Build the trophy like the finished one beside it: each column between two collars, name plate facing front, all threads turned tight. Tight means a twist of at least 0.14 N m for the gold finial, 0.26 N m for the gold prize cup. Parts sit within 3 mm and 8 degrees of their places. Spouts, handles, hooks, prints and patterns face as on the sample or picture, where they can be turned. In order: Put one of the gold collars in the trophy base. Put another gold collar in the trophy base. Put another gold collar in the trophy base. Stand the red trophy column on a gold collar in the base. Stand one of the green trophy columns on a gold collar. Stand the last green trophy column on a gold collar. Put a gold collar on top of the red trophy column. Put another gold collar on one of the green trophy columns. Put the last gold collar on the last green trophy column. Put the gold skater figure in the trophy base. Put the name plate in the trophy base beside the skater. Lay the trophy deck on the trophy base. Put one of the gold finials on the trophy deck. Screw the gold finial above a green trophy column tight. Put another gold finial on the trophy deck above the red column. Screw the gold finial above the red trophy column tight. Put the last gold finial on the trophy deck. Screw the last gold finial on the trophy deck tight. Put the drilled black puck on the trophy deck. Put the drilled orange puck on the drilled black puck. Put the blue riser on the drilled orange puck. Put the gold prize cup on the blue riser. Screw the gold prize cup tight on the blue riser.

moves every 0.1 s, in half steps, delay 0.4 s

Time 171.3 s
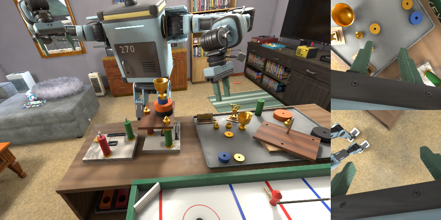C532 R371530448519596482435498424110e311509509 L552579388517596478422499437044e587517460

L586536550504504502500
L586536550504504502500
L586534550502506500500e510504563
L588534550502506500500e508506563
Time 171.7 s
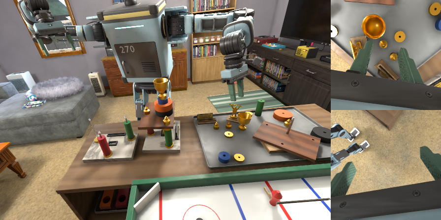C532 R371530448519596482435498424110e311509509 L570586399515597479420500440044e594518477

L586534550502504502500
L580532547502504502500
L572532545504504500500
L557522531502504500500
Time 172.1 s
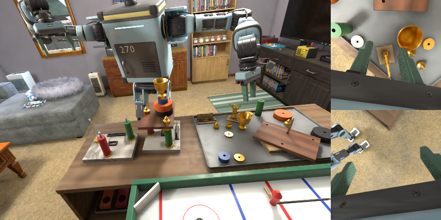C532 R371530448519596482435498424110e311509509 L589594410513597481417500444044e597519492

L540516522
L521508512
L506502505
hold
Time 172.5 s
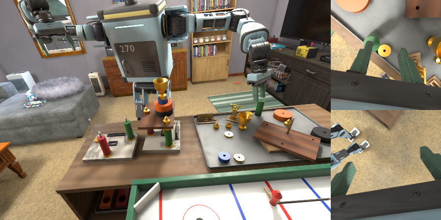C532 R371530448519596482435498424110e312508509 L606601420512598482416500446044e598519501

hold
L500516500
L500532500502500500500
L500538500
L500534498
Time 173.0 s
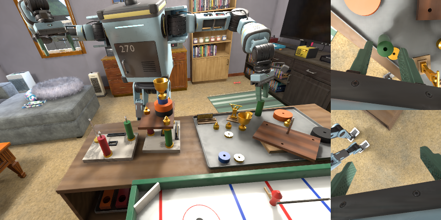C532 R371530448519596482435498424110e312508509 L609602422511598482415500447044e598519503

L500522500
hold
L500500500
L500500500500500500483
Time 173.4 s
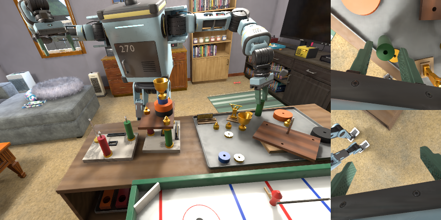C532 R371530448519596482435498424110e312508509 L610607422511598483415500447044e598519500

hold
L500502500
hold
hold
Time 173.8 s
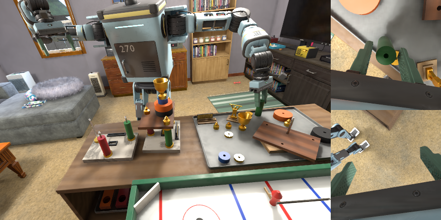C532 R371530448519596482435498424110e312508509 L610610422512598483415500447044e598519499

L500502500500500500497
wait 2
L500480500e501506514
L498456500
L488430495498502500500
L475416490500506500500
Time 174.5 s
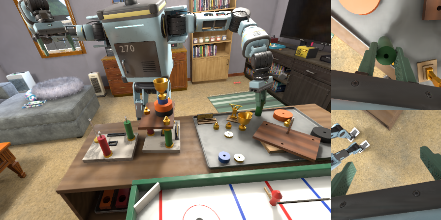C532 R370530448519596482435498424110e312508509 L610610422511598483415500447029e598519499

L450420475500510500500
L425438463500514500500
L409454458500518500500e499502468
L404464455500520500500e498508458
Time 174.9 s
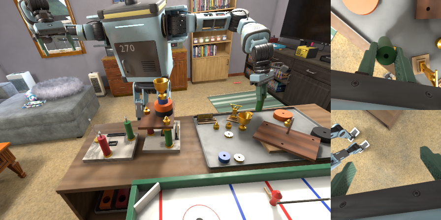C532 R371530448519596482435498424110e312508510 L608600421511598482415500448029e598519503

L402468455500520500500
L402464453500520500500
L403468457502518500500
L404468455500518502500
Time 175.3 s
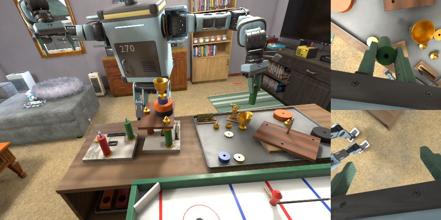C532 R371531448519596482435499424110e312508509 L591587414509598481409500458029e598518500

L402466455500520502500
L402466455500520500500
L402466455500520500500
L404468455500518500500
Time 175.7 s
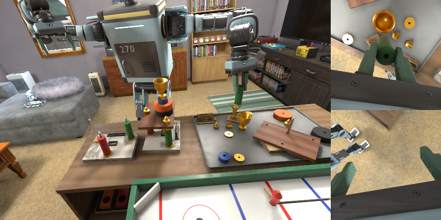C532 R371530448519596482435498424110e312509509 L570580404507598480404501471029e597518488

L404466455500518500500
L401466457500520502500e457484422
L401466457500520502500e451480423
L404466455498518500500e444482425
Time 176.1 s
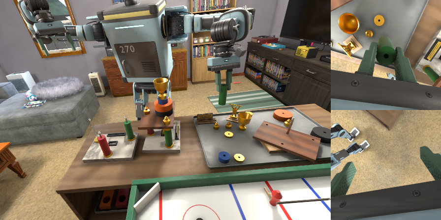C532 R371530448519596482435498424110e312509509 L549572394503598480401500485029e592517471

L401468457500518500500e438484426
L401470459500520500500e434482430
L399472463500520500500
L397476467500520500500
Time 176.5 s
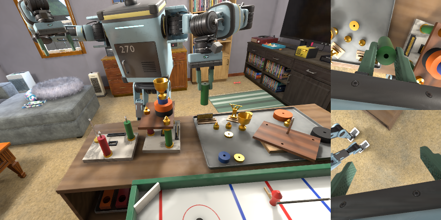C532 R371530448519596482435498424110e312509509 L528565385500598479400500500029e583514454

L394478470498522502500
L394482476498522502500
L391488482500522500500e418486454
L389492486500522500500e413486460
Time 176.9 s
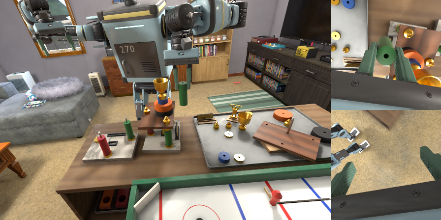C532 R371530448519596482435498424110e312509509 L506559376497598480401500514029e569510439

L388496492498522500500e415492466
L388498498498522500500e414498470
L389508506500522500500e414504474
L391510510500522502500e415504480
